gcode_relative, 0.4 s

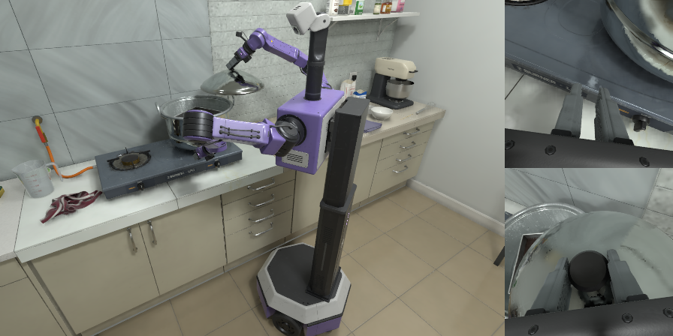R 593 -257 480, 76 9 -65, 12 -99 0, 45. L 538 156 138, 76 -24 -60, -29 -96 3, 20. Base. Camera -274 1063 779, 42 -75 -52, -87 -49 -1

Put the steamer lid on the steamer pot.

T1 G91 G1 X50.5 Y80.0 Z0.1 A-0.2 B0.2 C5.8 S34.9
